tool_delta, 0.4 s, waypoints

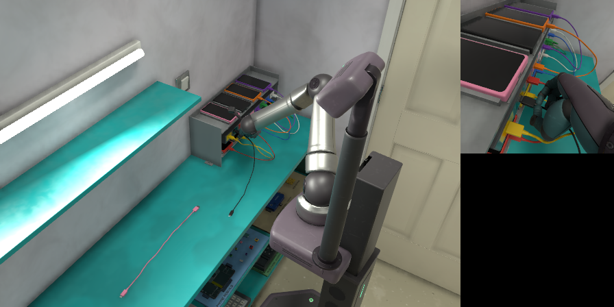R 63 1247 1613, -39 88 27, 56 0 83, 0, tips 18 40 104, 19 53 106, 7 44 69, -10 40 61, -21 40 55. Base. Camera 2165, 1 64 77, 100 -1 0

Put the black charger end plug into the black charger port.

R523495509500501500501t501502500i501496500m500500495r500500497l500500497 B499500499
